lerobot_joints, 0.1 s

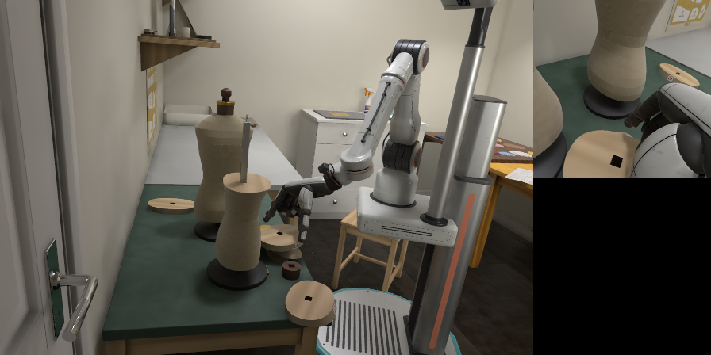R joints -65 12 130 -82 55 149, 416 380 90, 27 33 -90, 79 -61 2, 96, tips 21 -16 175, 22 142 178, 9 62 105, -14 57 93, -30 56 84. Torso joints 445. Base. Camera 280 1464 608, 17 -93 -32, -97 -21 8
{"j1.pos": -65.0, "j2.pos": 12.1, "j3.pos": 129.7, "j4.pos": -81.8, "j5.pos": 54.7, "j6.pos": 149.0, "grip.pos": 71, "thumb_x.pos": 21.2, "thumb_y.pos": -15.9, "thumb_z.pos": 175.1, "index_x.pos": 22.0, "index_y.pos": 142.2, "index_z.pos": 178.2, "middle_x.pos": 9.2, "middle_y.pos": 61.5, "middle_z.pos": 105.0, "ring_x.pos": -14.1, "ring_y.pos": 56.9, "ring_z.pos": 93.5, "little_x.pos": -30.4, "little_y.pos": 55.7, "little_z.pos": 84.2, "t1.pos": 445.2, "forward.pos": 0.0, "left.pos": 0.0, "turn_left.pos": 0.0}

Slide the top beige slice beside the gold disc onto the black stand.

{"j1.pos": -65.0, "j2.pos": 12.0, "j3.pos": 129.3, "j4.pos": -80.9, "j5.pos": 54.9, "j6.pos": 147.9, "grip.pos": 71, "thumb_x.pos": 21.5, "thumb_y.pos": -16.2, "thumb_z.pos": 174.8, "index_x.pos": 22.0, "index_y.pos": 148.3, "index_z.pos": 175.9, "middle_x.pos": 9.2, "middle_y.pos": 61.9, "middle_z.pos": 104.7, "ring_x.pos": -14.2, "ring_y.pos": 56.8, "ring_z.pos": 93.5, "little_x.pos": -30.0, "little_y.pos": 55.8, "little_z.pos": 84.2, "t1.pos": 445.2, "forward.pos": 0.0, "left.pos": -0.1, "turn_left.pos": 0.0}
